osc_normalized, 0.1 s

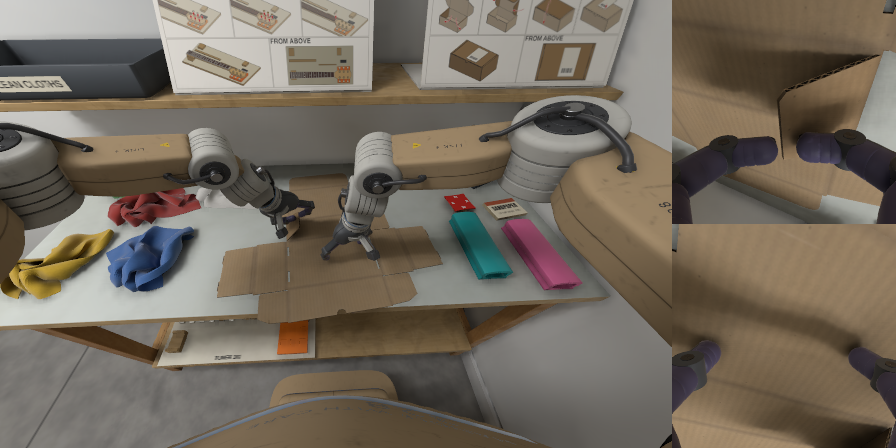R 444 -43 818, 22 11 -97, -45 89 0, 87, tips 0 -51 146, 0 53 146. L 536 76 846, 41 -31 -86, -10 92 -38, 10, tips 0 16 126, 0 -11 125. Base. Head -3 49. Camera 103 -3 1310, 66 -3 -75, -5 -100 0

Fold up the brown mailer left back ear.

[0.000, 0.000, 0.000, 0.000, 0.000, 0.000, -0.39, 0.000, 0.000, 0.000, 0.000, 0.000, 0.000, 0.006, -0.038, -0.054, 0.000, 0.000, 0.000, 0.80, 0.000, 0.000, 0.000, 0.000, -0.007, 0.008, 0.000, 0.000, 0.000, 0.000, 0.000]
